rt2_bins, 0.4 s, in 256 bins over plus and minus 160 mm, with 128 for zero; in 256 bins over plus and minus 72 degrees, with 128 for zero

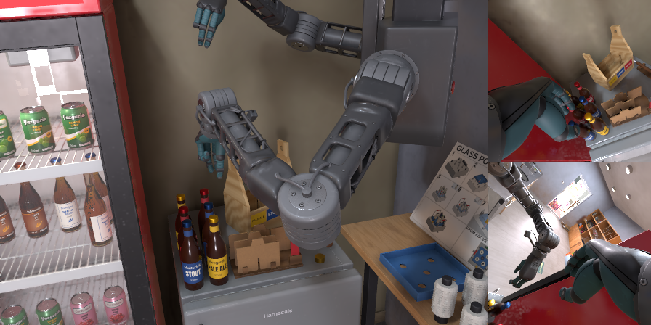R 496 145 703, 24 29 -93, -34 92 19, 30, tips 15 24 124, 23 69 125, 7 70 125, -10 40 66. L 435 255 397, -1 2 -100, -71 71 2, 31, tips 15 -24 124, 24 -70 125, 6 -70 125, -10 -40 66. Base. Camera -74 1145 843, 40 -83 -39, -91 -41 -6

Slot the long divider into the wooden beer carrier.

0 128 128 128 128 128 128 174 128 128 128 128 128 128 128 128 128 128 128 128 138 84 90 130 125 131 172 128 128 128 128 128 128 128 128 128 128 128 128 128 128 128
